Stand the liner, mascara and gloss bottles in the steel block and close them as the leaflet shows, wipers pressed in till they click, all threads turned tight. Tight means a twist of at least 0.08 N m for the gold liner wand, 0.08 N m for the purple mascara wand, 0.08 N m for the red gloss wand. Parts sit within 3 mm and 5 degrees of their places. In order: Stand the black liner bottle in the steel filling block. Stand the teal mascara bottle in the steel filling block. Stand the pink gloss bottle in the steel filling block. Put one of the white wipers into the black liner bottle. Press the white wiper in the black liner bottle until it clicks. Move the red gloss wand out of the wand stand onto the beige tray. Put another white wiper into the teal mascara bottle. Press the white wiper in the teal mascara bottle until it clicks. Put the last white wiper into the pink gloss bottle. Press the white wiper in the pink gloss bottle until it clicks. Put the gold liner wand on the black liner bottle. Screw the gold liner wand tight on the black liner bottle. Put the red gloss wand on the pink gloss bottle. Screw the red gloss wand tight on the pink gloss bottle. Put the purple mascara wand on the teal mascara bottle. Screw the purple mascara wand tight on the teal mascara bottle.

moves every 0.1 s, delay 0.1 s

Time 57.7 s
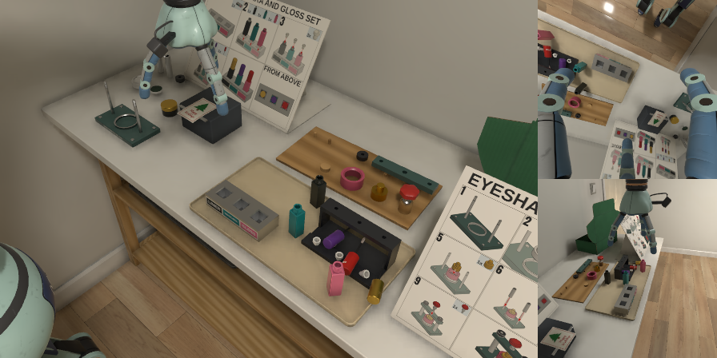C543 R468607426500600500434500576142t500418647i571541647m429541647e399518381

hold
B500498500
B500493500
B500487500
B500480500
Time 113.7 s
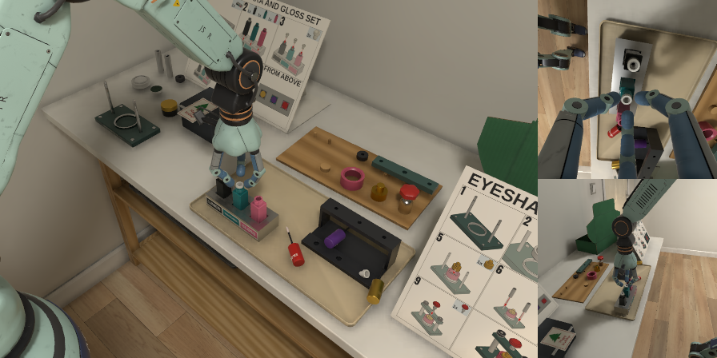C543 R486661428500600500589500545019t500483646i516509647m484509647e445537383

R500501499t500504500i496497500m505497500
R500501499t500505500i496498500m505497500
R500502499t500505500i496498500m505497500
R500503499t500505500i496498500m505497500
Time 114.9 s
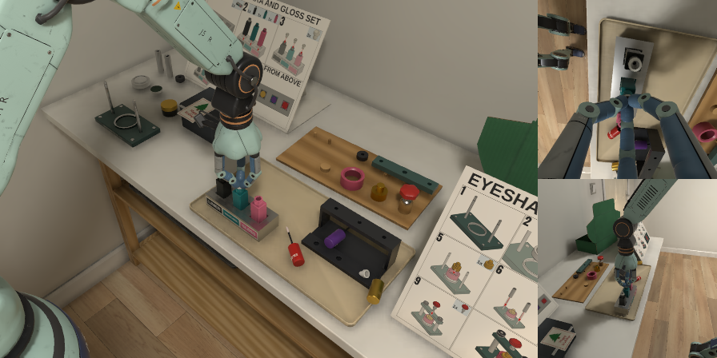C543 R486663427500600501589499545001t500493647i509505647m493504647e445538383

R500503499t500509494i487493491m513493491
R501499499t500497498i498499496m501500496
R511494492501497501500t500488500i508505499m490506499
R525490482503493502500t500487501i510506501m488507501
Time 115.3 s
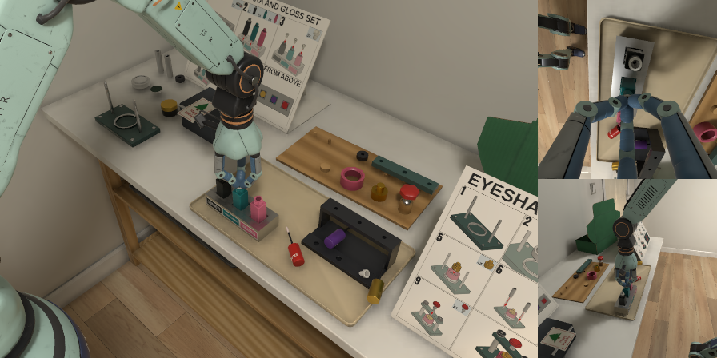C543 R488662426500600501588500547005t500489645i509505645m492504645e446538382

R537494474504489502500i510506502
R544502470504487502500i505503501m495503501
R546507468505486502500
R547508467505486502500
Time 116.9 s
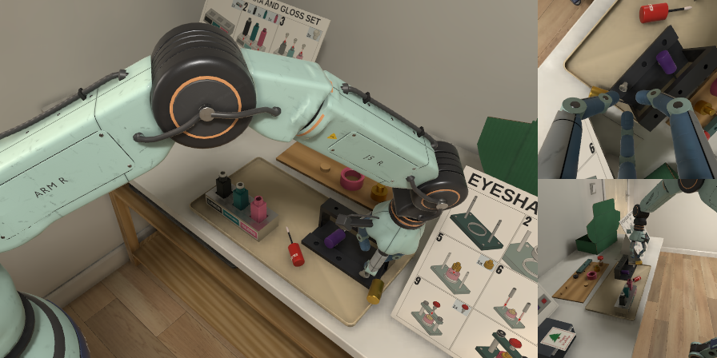C543 R548668384486596522545486588026t500479647i519511647m482510647e483565358

R499505502500498499500
R497512503501496498500
R496520504502495497500
R495524505502496498500
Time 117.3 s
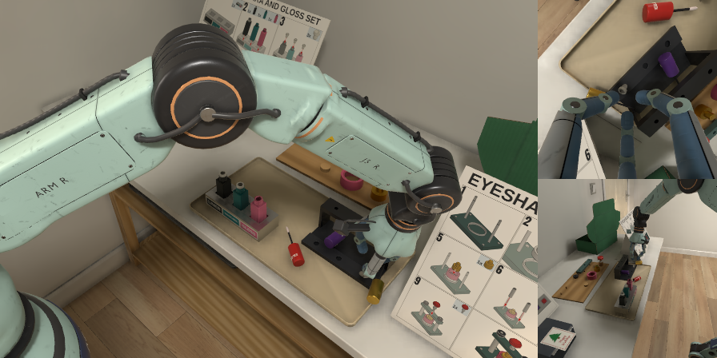C543 R547672385487596523540484590026t500479647i519511647m482510647e483566358

R496523505501498499500
R497520504
R498513503
R499507502
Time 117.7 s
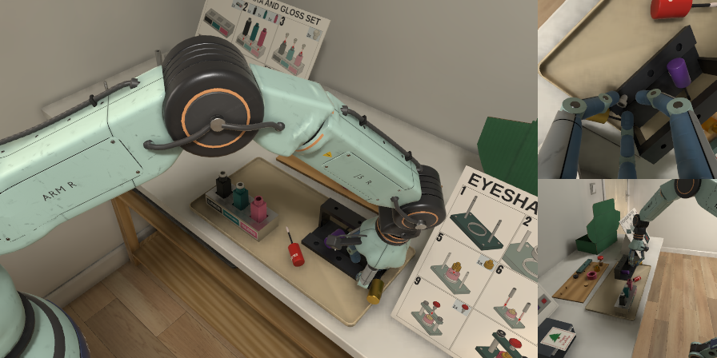C543 R545681387488596524539483591026t500479647i519511647m482510647e485570360

R500503501
hold
hold
hold
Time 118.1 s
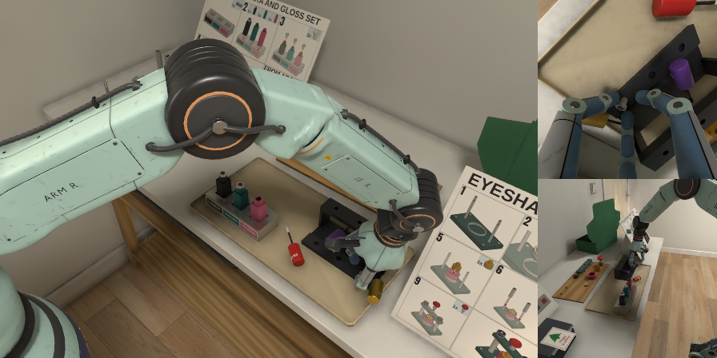C543 R545682387488596524539483591026t500479647i519511647m482510646e485570360

Rm499501500
hold
Rt500503500i498499500m501499500
Rt500505500i496498500m504498500
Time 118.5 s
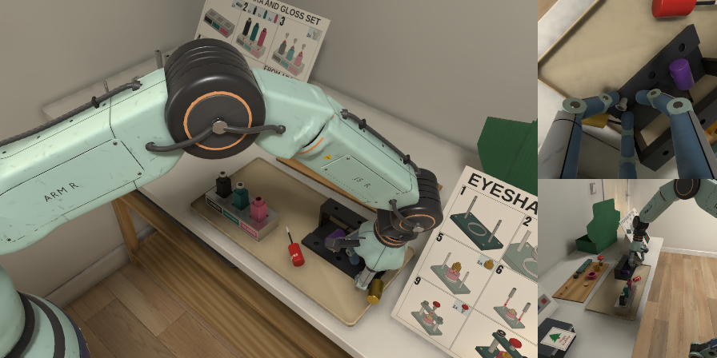C543 R545682387488596524539483591026t500480647i519510647m482511646e485570360

Rt500505500i496498500
Rt500501500i495498500m504498500
Rt500500499i495498500m504497500
R500500501t500504498i498499499m502499499
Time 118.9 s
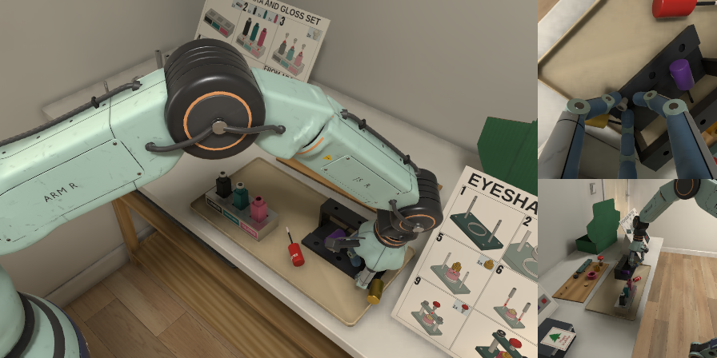C543 R545682387488596524539483591018t500481647i513508647m486508647e485570360

Rt500506498i498498498m503498498
R500498500
R500496500
R500490500
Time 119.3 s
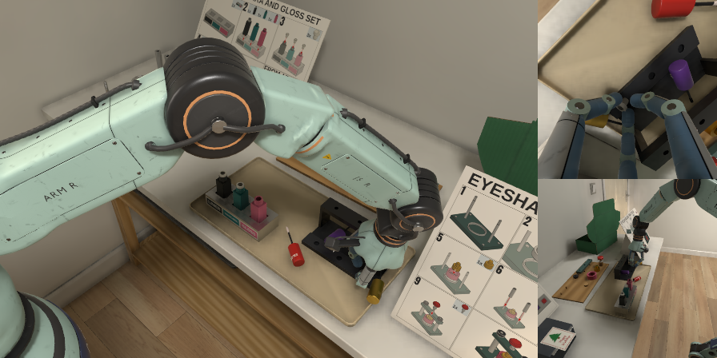C543 R545681387488596524539483591014t500484646i511506645m487509646e485569360

R500483500i499500500m502497499
R495477504497501502500m503496498
R487473510493503504500
R474476519486506506500
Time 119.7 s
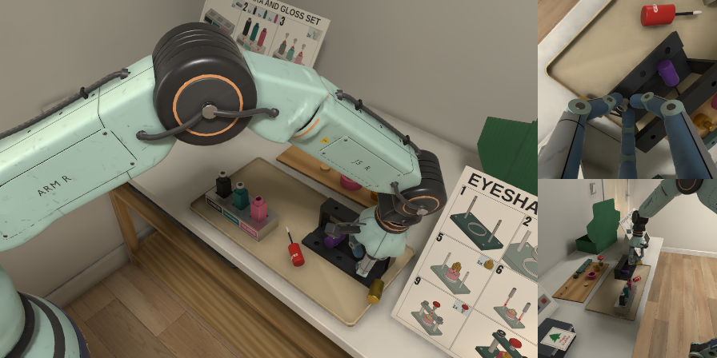C543 R543671389486597519541488590013t500484646i511506645m487509646e481564362

R463481527478509506500
R457486532474510503500
R454487535473511498500
R452488534474511492500
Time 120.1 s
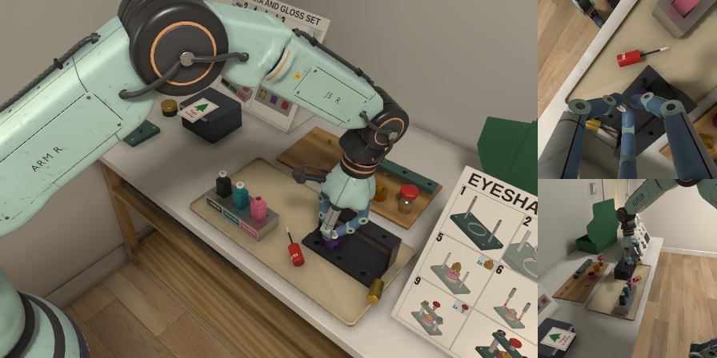C543 R525664401483598487555520581013t500484646i510506645m487509646e470557376

R452488533476510486500
R453488532479510481500
R452488532483509477500
R456494529488507476500
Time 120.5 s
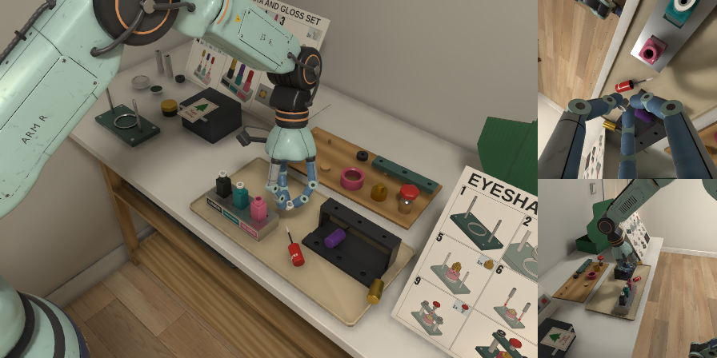C543 R505659414505591458572526564013t500484646i510506645m487509646e454550391

R463501524493506477500
R476507516496504484500
R490509507
R498508501
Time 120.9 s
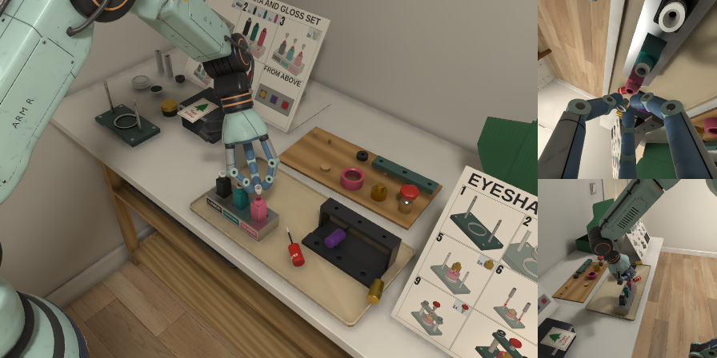C543 R494661422523584451580512558013t500484646i510506645m487509646e445551398

R501503499500500500500
hold
R500500500
hold
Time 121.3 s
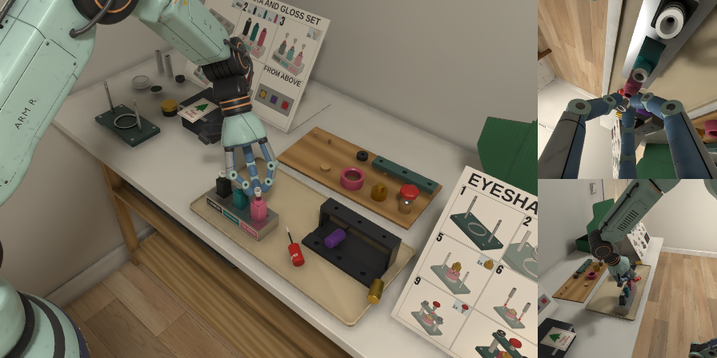C543 R494661421524584451580512559013t500484646i510506645m487509646e445551399

R501502500496500504500
R502505501491500509500
R502508501492500508500
R501510501496500504500
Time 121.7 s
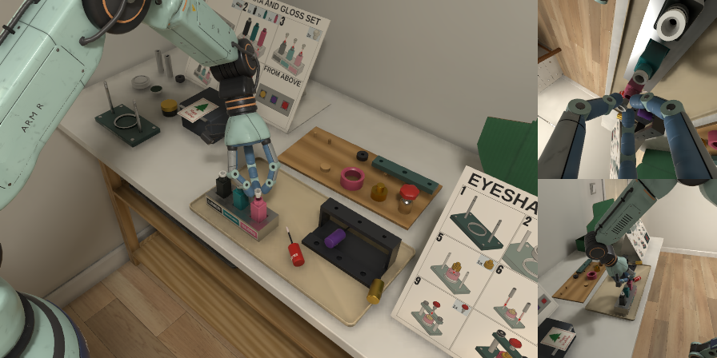C543 R495663421516581443579524557013t500484646i510506645m487509646e448557402

R499509500m503497499
R500507499
R500504500
R500502500
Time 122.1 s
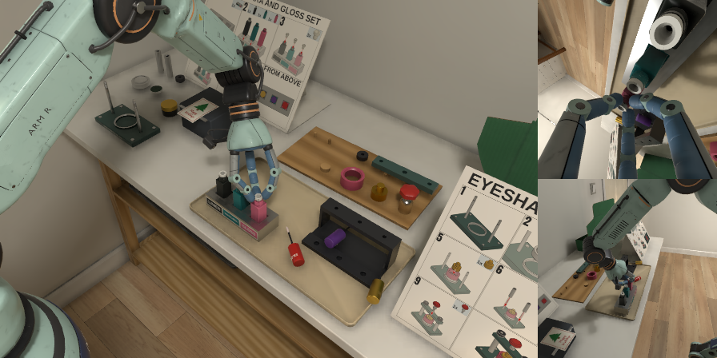C543 R495666421515580443578525557012t500485646i509506644m487509646e449560403

hold
hold
Rt500502500m502498499
Rt500501500i501500500m500499500
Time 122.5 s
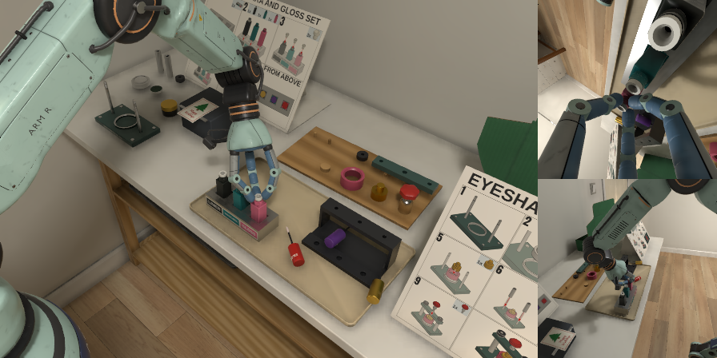C543 R495666421515581443578525557012t500485647i509505644m487509646e449560403

Rt500498500i501501500m499501500
Rt500496499i503502500m497502500
Rt500495500i505503501m496502500
hold
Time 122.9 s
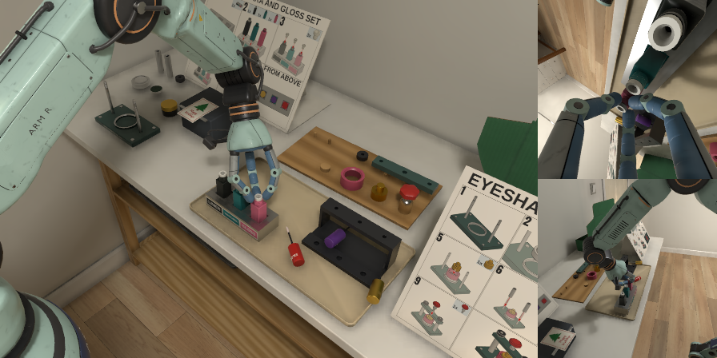C543 R495666421515580443578525557017t500481646i510506643m485511646e449560403

hold
Ri505503502
Ri505503502
Ri506503502
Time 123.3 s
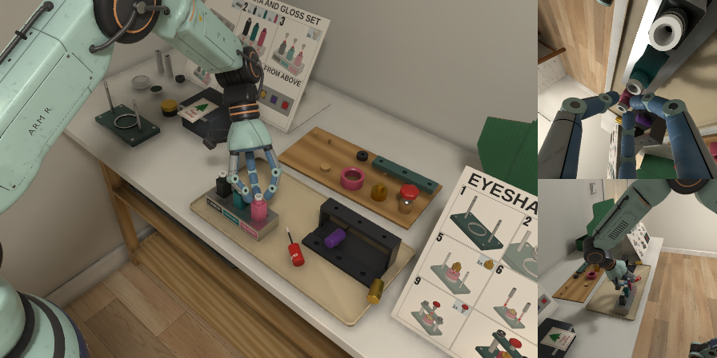C543 R495666421515581443578525557020t500479647i511507643m483512647e449560403

R500500500
R500499501i506503503
R500496502502500501500i506503503
R500491501509500502500
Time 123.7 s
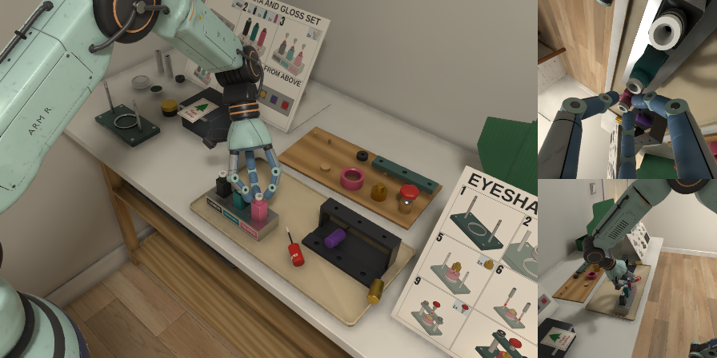C543 R495665422515581444578525557023t500479647i515509645m483512647e449559402

R501488497518500504500
R502489491529500509500
R503491488535500511500m499499500
R503494490532501509500
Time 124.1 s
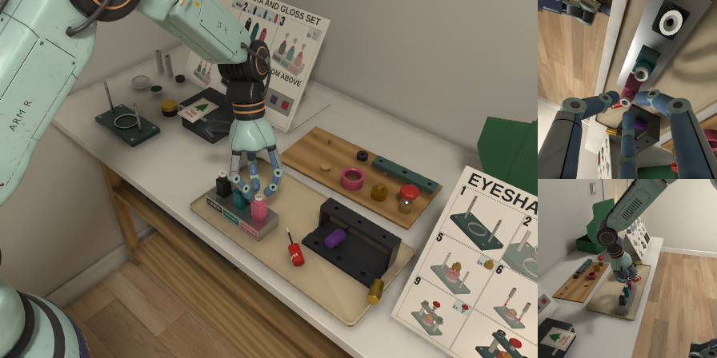C543 R495662420505598479576510564025t500479647i518510646m482511647e448543387

R503497493523501506500i501500501
R502499497512500503500
R501500499504500501500
hold
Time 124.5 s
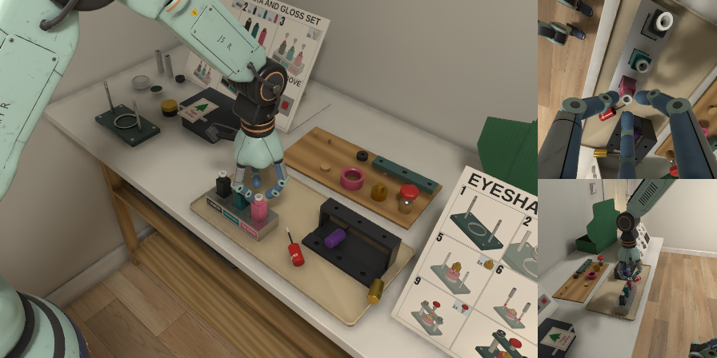C543 R496661419500600500576500565026t500479647i519510647m482511647e449538379

hold
Rt500505500i495498500m504497500
hold
R500501500t500506500i495497500m504497500
Rt500505500i495497500m505498500
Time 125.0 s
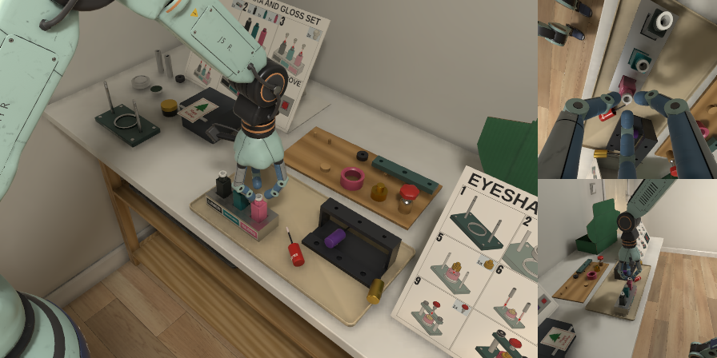C543 R496661419500600500576500565018t500483647i515509647m485508647e449538379

Rt500505500i495497500m505498500
Rt500505500i495497500m505498500
Rt500505500i495497500m505497500
Rt500505500i495497500m505497500
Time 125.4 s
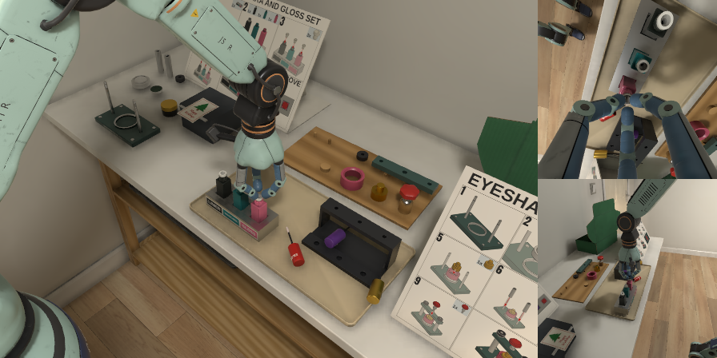C543 R496661419500600500576500565006t500490647i509505647m490506647e449538379

Rt500506500i495497500m505497500
Rt500503499i496498498m503498498
Rt500505497i493496496m506496496
Rt500506497i492495496m507496496
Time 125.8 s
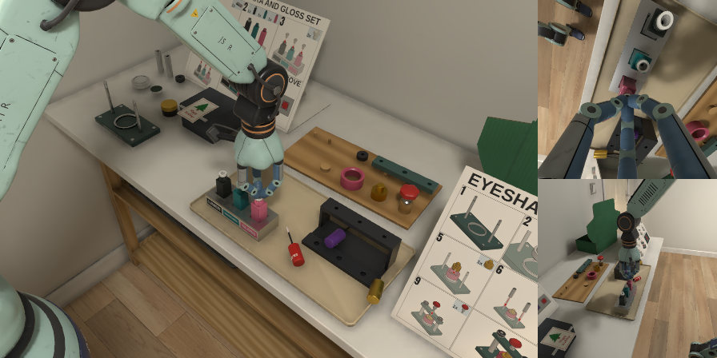C543 R496661419500600500576500565000t500493647i506504648m493504647e449538379

R500501500
hold
R500502500
R500503500
R500505500m507496496
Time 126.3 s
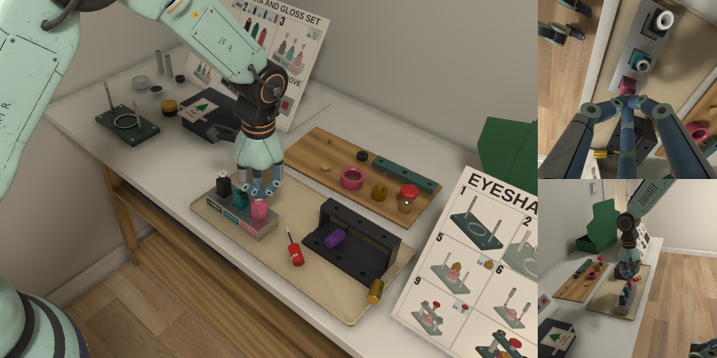C543 R496662419500600500576500565000t500493647i506504648m493504647e449538379

R500508500t500511494i487492491m513492492
R499509500t500515491i481489486m519489487
Ri481489487
R500508499
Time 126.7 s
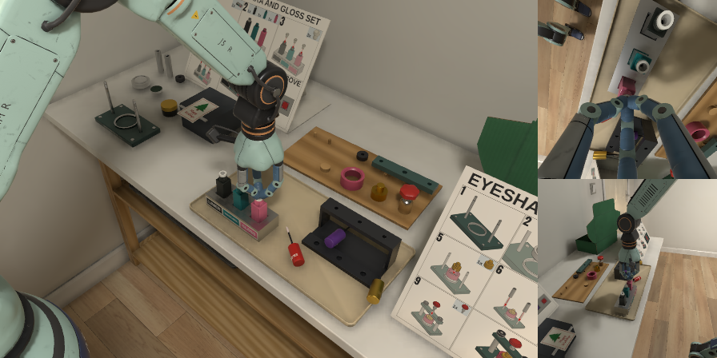C543 R495662419500600501576500565000t500494647i505504647m494503647e450538379

Ri482489488m518490488
hold
R500506499t500513493i483490489m517490489
R500502499t500503496i493495494m507496494
R504498495502501502500t500488500i509504499m492505499
R514494483507502508500t500481500i517509500m484510500
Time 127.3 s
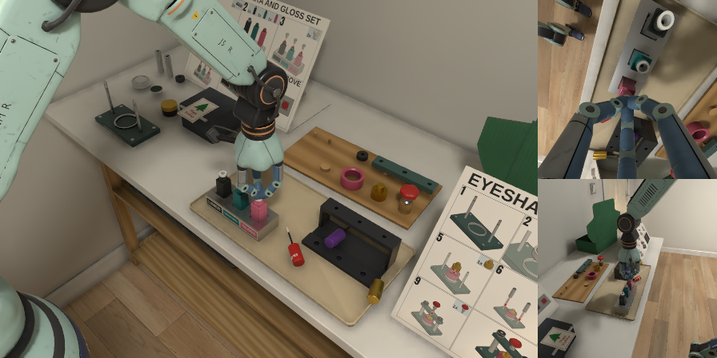C543 R496662418499600502577500564001t500491646i507503646m493504645e450538378

R524493470513504512500t500483501i516510501m484509501
R532500461520507512500m489506501
R536507457524510508500
R537510456525512502500
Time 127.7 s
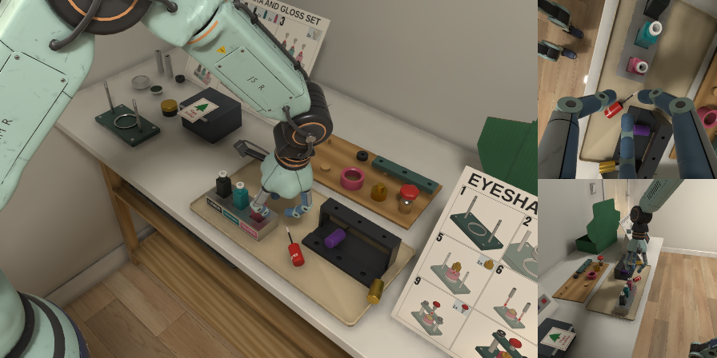C543 R508661404485594529583496556035t500474647i522513647m478513646e461541365

R536511455524515495500
R534510456520518489500
R532510457516520485500
R531510459510521483500
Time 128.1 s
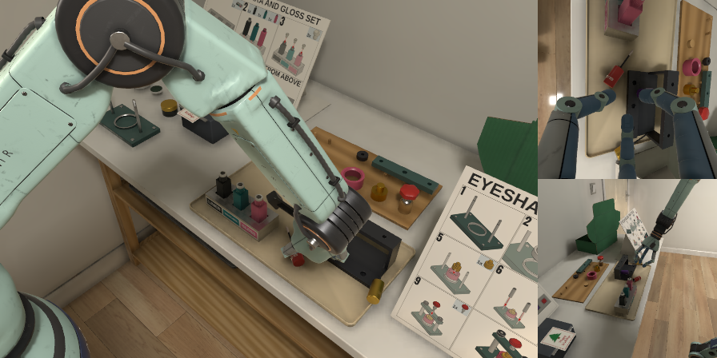C543 R525665385509580559591470528037t500474647i523513647m477513646e470544349

R529509463504522482500
R526508467499522483500
R521508472496519486500
R515506481495514491500
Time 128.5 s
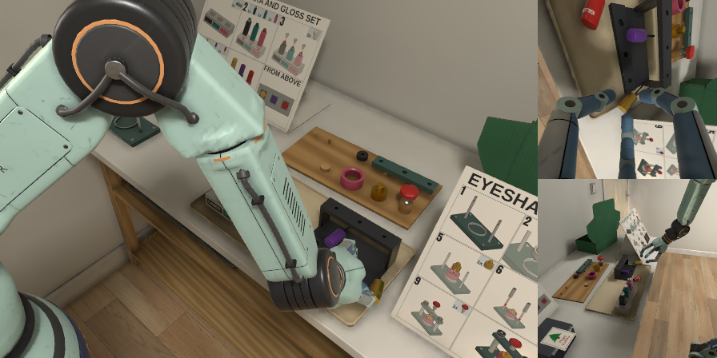C543 R538669370545573552585448500037t500474647i523513647m477513646e472546344

R508504489496509495500
R503501496
hold
hold
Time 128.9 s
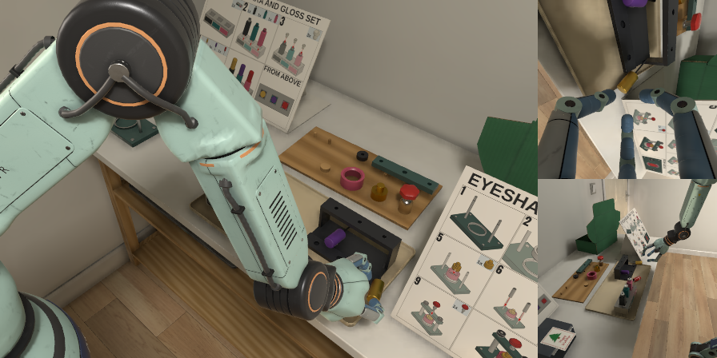C543 R540669366552572545583444495037t500474647i523513647m477513646e472546344

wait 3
R500500501
hold
R500500501
hold
hold
R503504503500501500500
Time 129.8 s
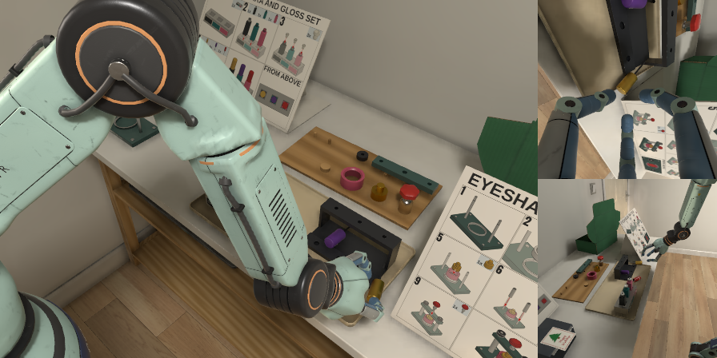C543 R540669367552572545583444495037t500474647i523513647m477513646e472546344

R507509507
R511515511500502499500
R514519513500502499500
R512517511
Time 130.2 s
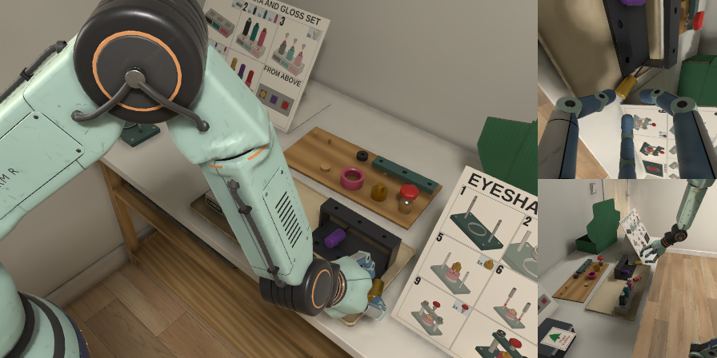C543 R544674371553572544582443493037t500474647i523513647m477513646e476552348

R510513508
R507510506
R504506504
hold
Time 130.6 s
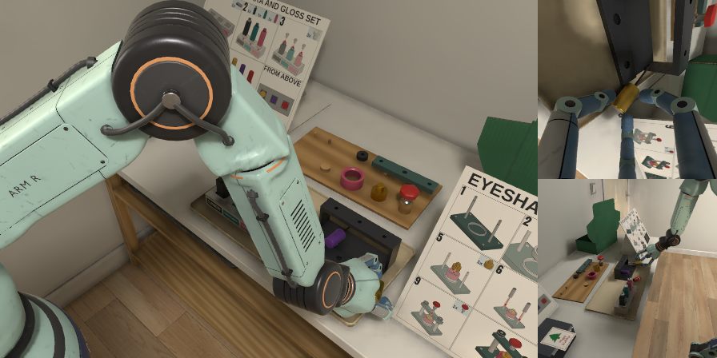C543 R548680374553572544582443493037t500474647i523513647m477513646e479556349

hold
R500500500
hold
Rt500505500i495497500m504498500
hold
Rt500505500i495497500m504498500
